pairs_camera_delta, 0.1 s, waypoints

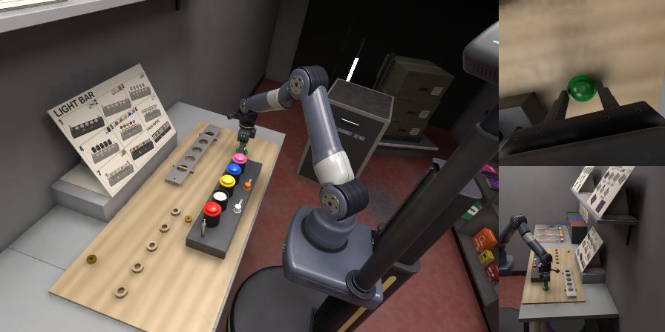R -32 -79 1286, -16 76 63, 19 -61 77, 54. Base. Camera 795, 17 -76 -63

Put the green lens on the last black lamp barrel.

position x=+0 y=-1 z=+1 rotation rx=+0.1 ry=-0.2 rz=-0.2 grip=-28 | base forward=+0 left=+0 turn_left=+0.0
